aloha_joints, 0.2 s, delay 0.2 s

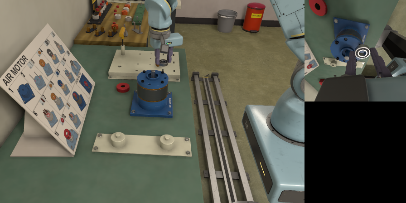R joints 29 30 1 110 -13 46 28, 475 -225 146, 0 0 -100, -92 -39 0, 33. Torso joints 585. Base. Camera 463 624 574, 3 -81 -58, -100 -5 2
[0.508, 0.529, 0.016, 1.928, -0.226, 0.796, 0.484, 0.46, 0.585, 0.000, 0.000, 0.000]

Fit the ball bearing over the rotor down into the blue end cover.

[0.400, 0.536, 0.006, 1.877, -0.221, 0.845, 0.601, 0.00, 0.585, 0.000, 0.000, 0.000]
